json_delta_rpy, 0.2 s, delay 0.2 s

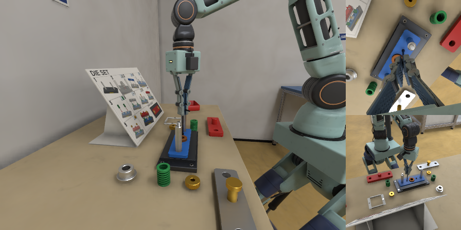R 496 -35 131, 0 0 -100, -84 -54 0, 4. Base. Camera 565 467 272, -7 -95 -30, -100 7 -1

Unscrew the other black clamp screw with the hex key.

{"arm": {"rotation": {"roll": 0.0, "pitch": -0.1, "yaw": 25.5}, "grip": 0.00}}
